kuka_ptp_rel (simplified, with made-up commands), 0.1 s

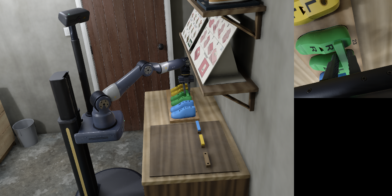R joints -30 74 18 -11 93 -60, 647 293 98, 0 -21 -98, 100 -1 0, 22. Torso joints 498. Base. Camera 438 -1531 1005, -5 89 -45, 99 0 -10

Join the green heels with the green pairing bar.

PTP_REL {A1 0.01, A2 -0.05, A3 0.08, A4 0.00, A5 -0.04, A6 0.00}
GRIP(28.8)
